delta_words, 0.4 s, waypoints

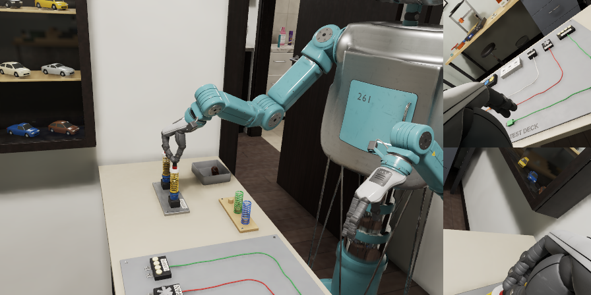R -114 470 1045, 0 100 0, -87 0 50, 0, tips 10 39 123, 21 44 121, 5 58 126. L 350 472 742, 0 100 0, 77 0 64, 96, tips 15 12 123, 21 -106 124, 4 -106 125. Base. Camera 645, 2 38 93, 100 -6 0

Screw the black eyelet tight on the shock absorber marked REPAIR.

R left 1 down 1 away 5 cw 12t510530485i499497498m500481489 L away 1 B500500500
